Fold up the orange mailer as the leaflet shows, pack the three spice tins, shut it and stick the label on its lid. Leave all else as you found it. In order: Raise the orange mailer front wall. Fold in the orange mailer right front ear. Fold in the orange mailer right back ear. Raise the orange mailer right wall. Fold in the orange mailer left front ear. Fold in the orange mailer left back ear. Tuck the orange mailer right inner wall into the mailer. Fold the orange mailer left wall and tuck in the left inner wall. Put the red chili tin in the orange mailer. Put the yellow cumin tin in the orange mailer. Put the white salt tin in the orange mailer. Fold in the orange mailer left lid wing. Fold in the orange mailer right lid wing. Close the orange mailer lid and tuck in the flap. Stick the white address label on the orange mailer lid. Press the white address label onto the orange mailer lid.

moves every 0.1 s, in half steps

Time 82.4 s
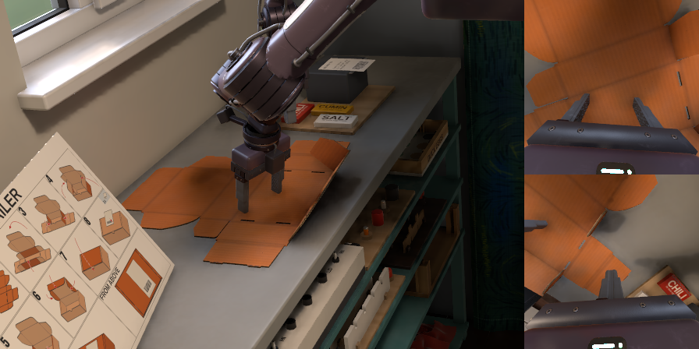C526 R491677671497600499465500594000e557574687 L472693618484598516571500570079e486603534

R534510531508536495500
R534516529508536495500
R532520528508536497500e512506505
R530524528508536499500
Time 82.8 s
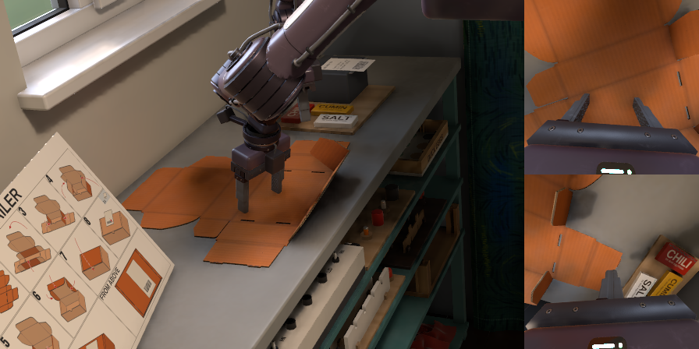C526 R499680677501600505493495600000e561575689 L472693618484598516571500570079e486603534

R528528526508536499500
R528528522506534500500
R526524520506530500500
R519520515504522500500
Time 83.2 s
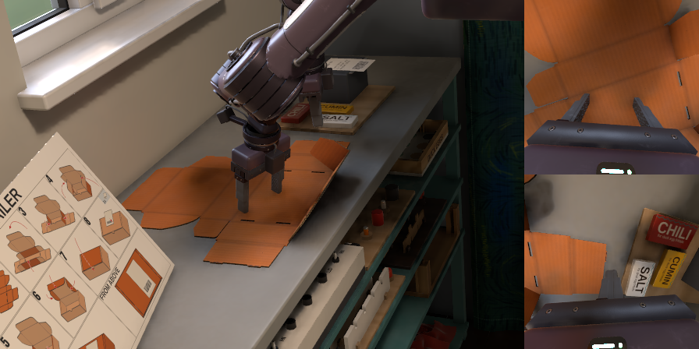C526 R505686683504599510519490598000e565579689 L472693618484598516571500570079e486603534

R511512509504514502500
R506506506502508500500
R502502502500504500500
R500500500500502500500
